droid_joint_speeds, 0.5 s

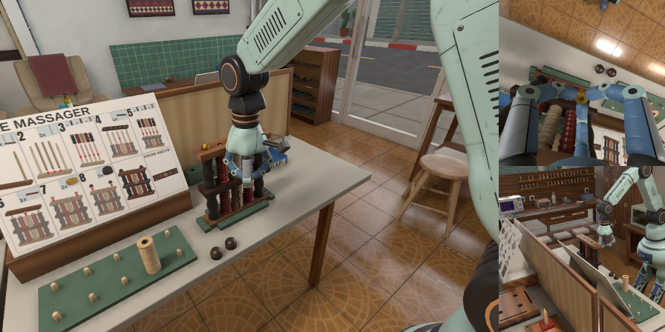R joints -4 15 106 -1 51 -77, 446 28 1003, -1 0 -100, 14 99 0, 15, tips 0 -16 131, 13 7 130, -13 8 130. Torso joints 268. Base. Camera 31 322 1360, 69 -50 -53, -59 -80 -2

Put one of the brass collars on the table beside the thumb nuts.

[-0.07, 0.43, 0.16, -0.02, -0.58, -0.32, 1.00, 0.000, 0.000, 0.000, 0.000, 0.000, 0.000, -0.001, -0.002, 0.002, 0.000, 0.000, 0.000, 0.000]
